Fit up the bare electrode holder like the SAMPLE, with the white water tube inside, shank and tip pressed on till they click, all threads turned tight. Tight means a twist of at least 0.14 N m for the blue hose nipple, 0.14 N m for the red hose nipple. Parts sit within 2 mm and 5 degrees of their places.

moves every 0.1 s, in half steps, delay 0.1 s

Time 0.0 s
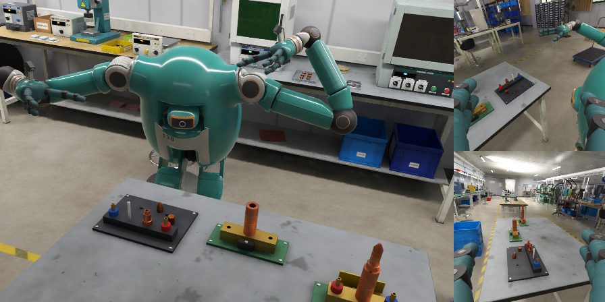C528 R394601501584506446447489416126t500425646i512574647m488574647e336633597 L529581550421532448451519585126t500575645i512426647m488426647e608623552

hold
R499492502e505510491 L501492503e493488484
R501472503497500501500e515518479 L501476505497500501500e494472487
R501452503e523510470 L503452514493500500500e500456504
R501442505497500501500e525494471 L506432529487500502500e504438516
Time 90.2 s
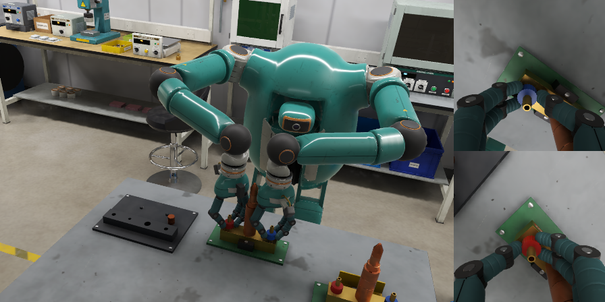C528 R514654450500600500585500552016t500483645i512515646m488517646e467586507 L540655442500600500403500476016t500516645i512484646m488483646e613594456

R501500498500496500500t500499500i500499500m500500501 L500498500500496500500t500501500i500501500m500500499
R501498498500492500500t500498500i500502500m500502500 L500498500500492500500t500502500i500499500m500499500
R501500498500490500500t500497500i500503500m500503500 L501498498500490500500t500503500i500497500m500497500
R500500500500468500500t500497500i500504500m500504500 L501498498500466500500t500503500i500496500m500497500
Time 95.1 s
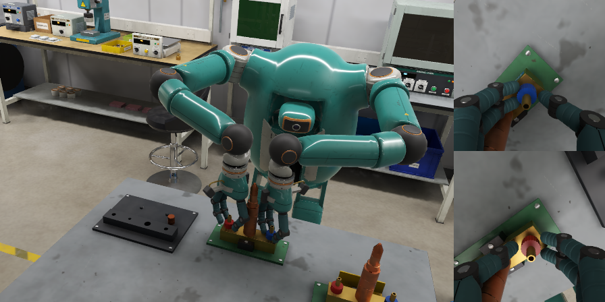C528 R515654450500600500436500577027t500477645i512522646m488522646e467587506 L541655441500600500538500407024t500520644i512479646m488480646e614597456

Lt500502501
Lm500499500
R500498500500502500500t500504501i500494500m500496501 L500498500500504500500t500496501i500504500m500505500
R500498500500506500500 L499498502500506500500
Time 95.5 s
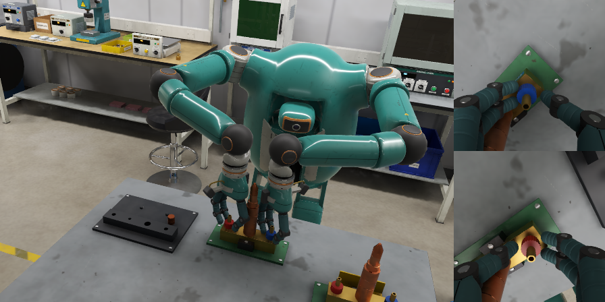C528 R515654450500600500436500577027t500478645i512522647m488521646e467587506 L541655441500600500537500407026t500522645i512479646m488479647e614597456

R500498500500512500500t500505500m500496500 L500500500500512500500t500495500i500505500
R500500500500522500500t500505499i500496499m500497499 L500500500500522500500t500496498i500502499m500503499
R500500500500544500500t500512496i500491497m500491497 L500500500500544500500t500489495i500508497m500508497
R498500499500576500500 L500500500500576500500t500487494i500510496m500510496
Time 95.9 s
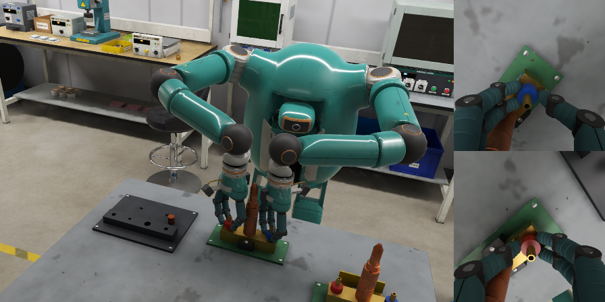C528 R515654450500600500447500585018t500482646i512517647m488518646e467587506 L541655441500600500525500403018t500518645i512482646m488483647e614596456

R498500499500598500500t500510496 L498500499500598500500t500486494i500511496m500511496
R498500499499606502500t500508497i500493498m500493498 L498498499499606502500t500484493i500513496m500514495
R497500501499608502500t500507497i500494498m500494498e500492500 L499498502499608502500t500482492i500515495m500515494
R497500501498608499500t500506498i500495499m500495499 L500498500499608502500t500481491m500516493
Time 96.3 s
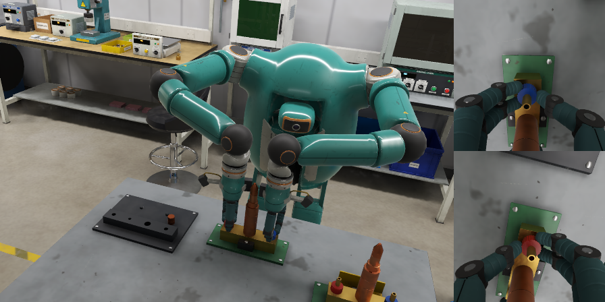C528 R515654449500600500515500599016t500483645i512516646m488517646e468587506 L540655441500600501456500410015t500516644i512483646m488484646e614596456

R499500502498608499500t500505498 L500498500497606501500t500481492m500515494
R499500502500606500500 L500498500497606501500t500480491i500515494m500516494
R500500500500582500500 L500498500500584500500t500478490i500517494m500517493
R500500500500542500500i500496498 L501498498500542500500t500479490i500516494
